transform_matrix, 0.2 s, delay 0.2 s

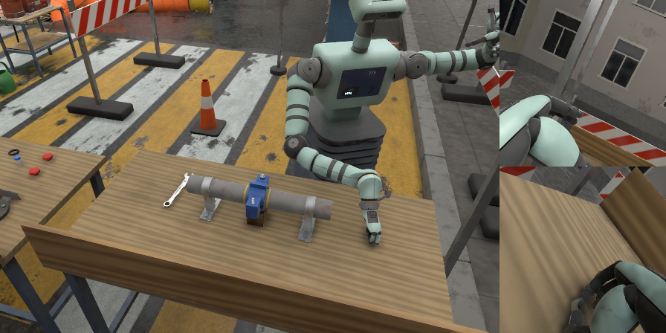R 612 -147 798, 0 0 -100, 98 -19 0, 6, tips 15 25 90, 15 51 92, 5 37 59. L 376 229 1350, 10 -95 -28, -99 -8 -10, 81, tips 13 10 103, 18 -89 104, 3 -89 105. Base. Camera 1329 -729 1760, -77 17 -61, 21 98 0
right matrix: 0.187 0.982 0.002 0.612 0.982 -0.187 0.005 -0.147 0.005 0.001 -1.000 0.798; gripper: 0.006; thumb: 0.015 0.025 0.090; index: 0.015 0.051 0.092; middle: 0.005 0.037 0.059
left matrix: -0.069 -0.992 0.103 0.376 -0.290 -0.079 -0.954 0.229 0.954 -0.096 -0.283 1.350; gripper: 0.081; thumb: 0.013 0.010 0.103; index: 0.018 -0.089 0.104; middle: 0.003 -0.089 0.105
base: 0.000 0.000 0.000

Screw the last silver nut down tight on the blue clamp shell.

right matrix: 0.178 0.984 0.001 0.612 0.984 -0.178 0.005 -0.147 0.005 0.000 -1.000 0.815; gripper: 0.000; thumb: 0.015 0.029 0.089; index: 0.016 0.047 0.090; middle: 0.005 0.037 0.056
left matrix: -0.069 -0.992 0.103 0.376 -0.291 -0.079 -0.953 0.229 0.954 -0.096 -0.284 1.350
